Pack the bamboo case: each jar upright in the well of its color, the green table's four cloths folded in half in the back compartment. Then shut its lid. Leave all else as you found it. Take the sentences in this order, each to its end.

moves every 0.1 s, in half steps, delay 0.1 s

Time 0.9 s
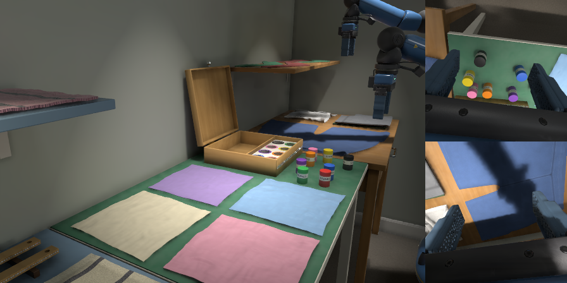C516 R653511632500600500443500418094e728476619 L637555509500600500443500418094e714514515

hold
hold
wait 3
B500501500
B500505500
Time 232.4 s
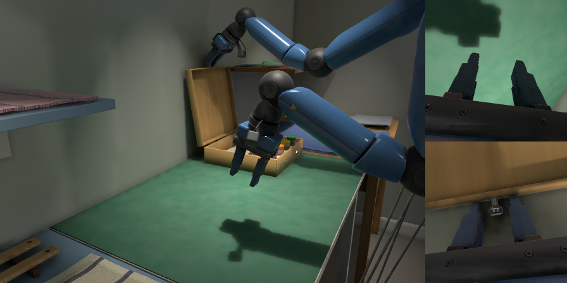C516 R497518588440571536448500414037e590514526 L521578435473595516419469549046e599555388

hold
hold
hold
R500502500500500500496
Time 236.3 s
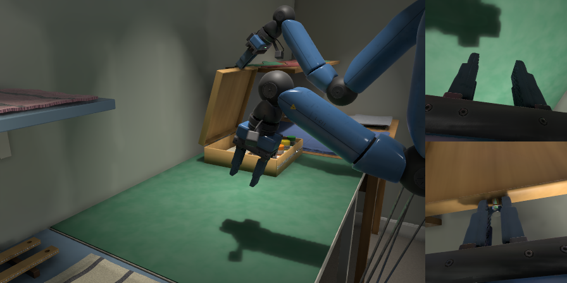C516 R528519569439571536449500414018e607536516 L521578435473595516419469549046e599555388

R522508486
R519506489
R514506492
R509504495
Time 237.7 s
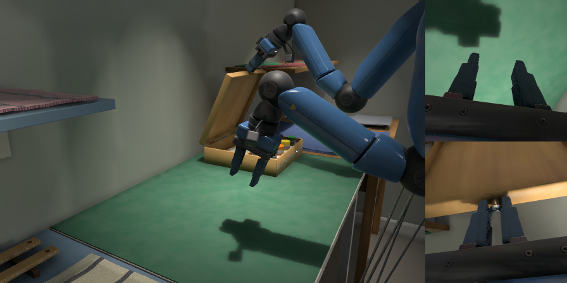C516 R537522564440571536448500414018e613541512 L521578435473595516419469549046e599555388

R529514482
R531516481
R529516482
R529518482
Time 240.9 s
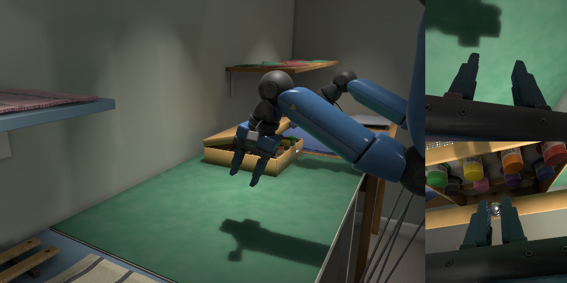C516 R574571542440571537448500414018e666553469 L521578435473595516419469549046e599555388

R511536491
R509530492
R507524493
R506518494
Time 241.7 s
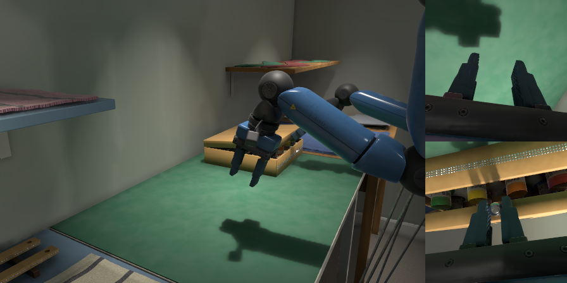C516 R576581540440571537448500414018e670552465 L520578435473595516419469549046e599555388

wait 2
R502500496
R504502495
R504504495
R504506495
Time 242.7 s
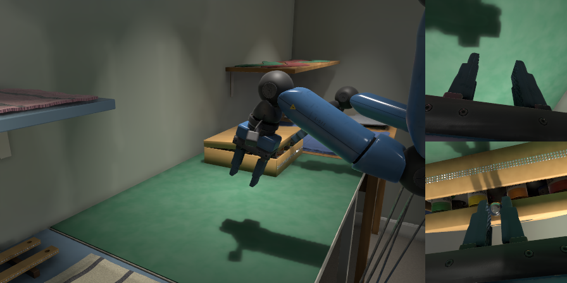C516 R577583540440571537448500414018e670551465 L520578435473595516419469549046e599555388

R504508495
R504508495
R504508495
R504508495
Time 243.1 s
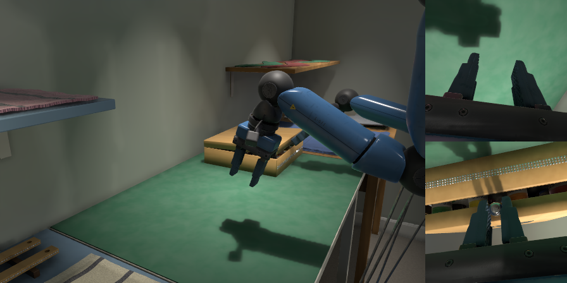C516 R577586540440571537448500414018e671551464 L520578435473595516419469549046e599555388

R504508495
R504508495
R504508495
R504508495
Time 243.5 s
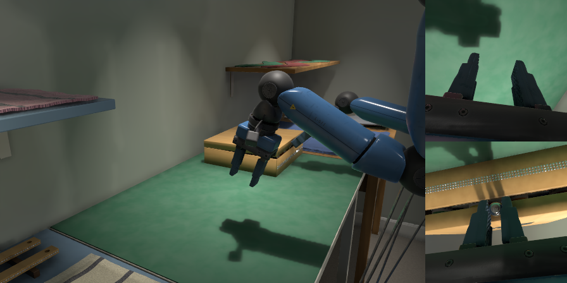C516 R577588540440571537448500414018e671551464 L520578435473595516419469549046e599555388

R504508495
R504508495
R504508495
R504508495
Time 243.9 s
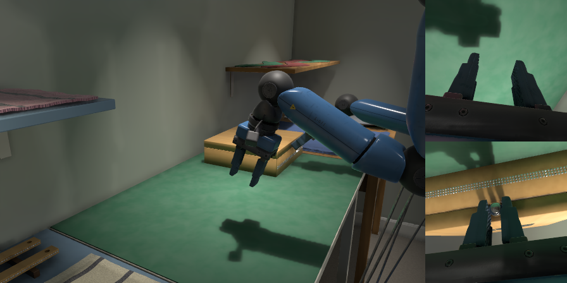C516 R577589540440571537448500414018e671551464 L520578435473595516419469549046e599555388

R504510495
R502498499500500500500
R502498496499500498500
hold
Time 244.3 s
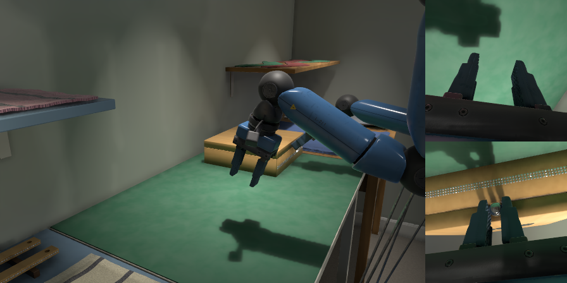C516 R577589540439570537448500414018e671551464 L521578435473595516419469549046e599555388

hold
hold
hold
R504500495496498498500
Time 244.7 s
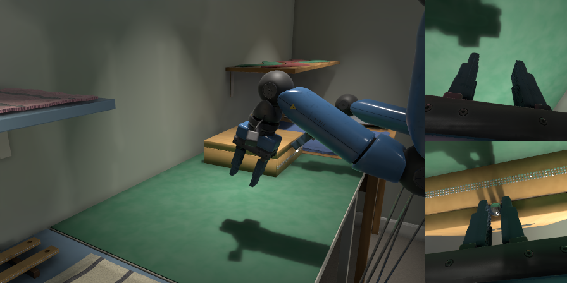C516 R577589540439570537448500415018e671551464 L521578435473595516419469549046e599555388

R502502496
hold
R502504496
hold
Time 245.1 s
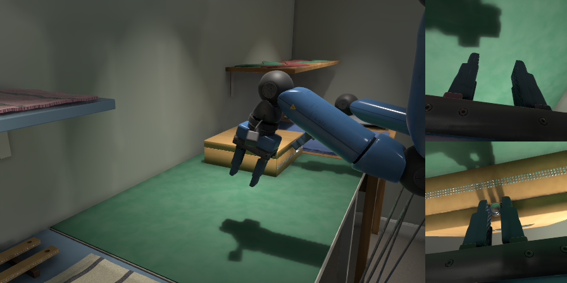C516 R577589540440571536449500414018e671551464 L521578435473595516419469549046e599555388

hold
R500498500500500500500
hold
hold
hold
R500500500500500500529
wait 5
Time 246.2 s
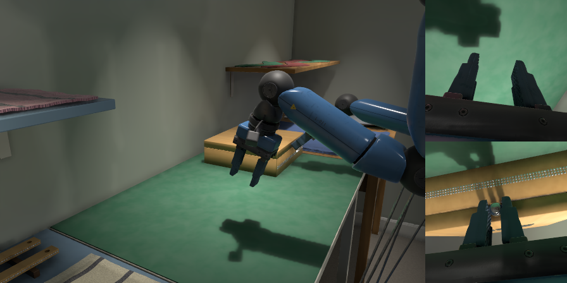C516 R577589540439571536449500414018e671551464 L521578435473595516419469549046e599555388

hold
hold
hold
hold
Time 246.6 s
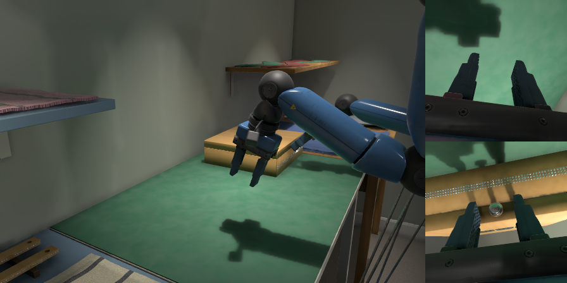C516 R577589540439571536449500414047e671551464 L521578435473595516419469549046e599555388

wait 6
R501498497 L500500500500500500507
R504498495499500498505 L500500500500500500514
R509494492
R514486492500500500511 L500498500500500500521
R517478490
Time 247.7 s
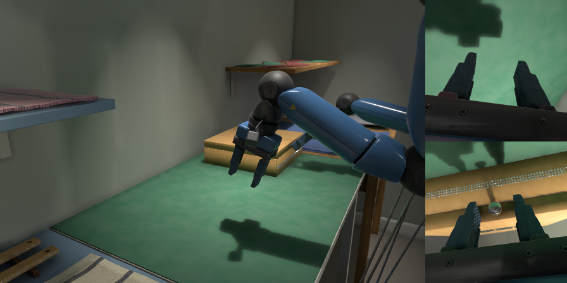C516 R578588539440572536449500414047e672551464 L521578435473595516419469549060e599555388

R520474487500500500520 L500500500500500500507
R522470486497500495500
R523468484494500490513 L500500500500500500506
R525466483492500486500
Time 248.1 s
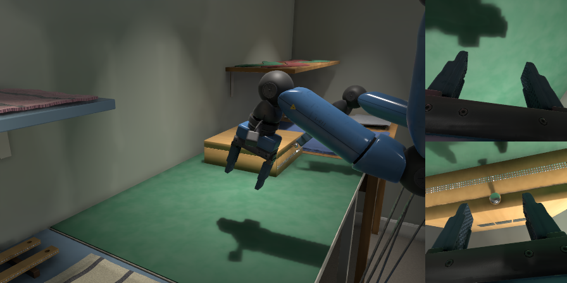C516 R583582536442574535449500414076e674550460 L521578435473595516419469549080e599555388

R526464484492500486509 L500498500500500500507
R522468486493500488500
R518474487494500490503 L500500500500500500507
R511482491495500491500
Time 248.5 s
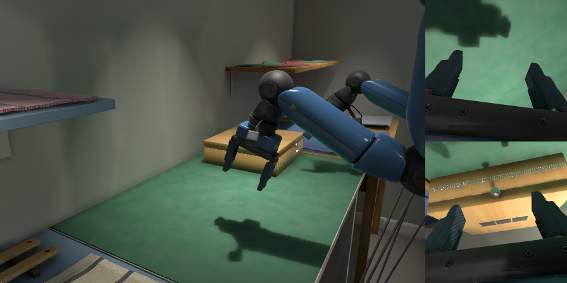C516 R588575532449581530449500414094e673550461 L521578435473595516419469549093e599555388

R507488496497500495500
hold
hold
hold
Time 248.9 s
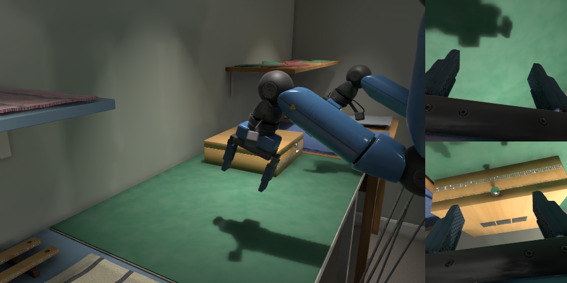C516 R590573532452583529449500414094e672550462 L520578435473595516419469549094e599555388

hold
hold
hold
hold
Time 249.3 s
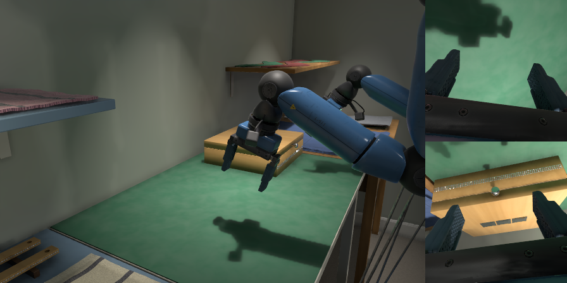C516 R590573532452583529449500414094e672550462 L521578435473595516419469549094e599555388

hold
hold
hold
hold
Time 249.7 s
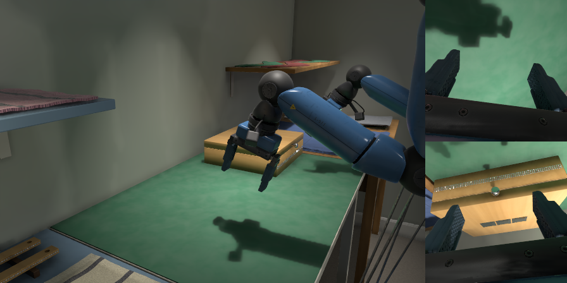C516 R590573532452583529449500414094e672550462 L521578435473595516419469549094e599555388

done
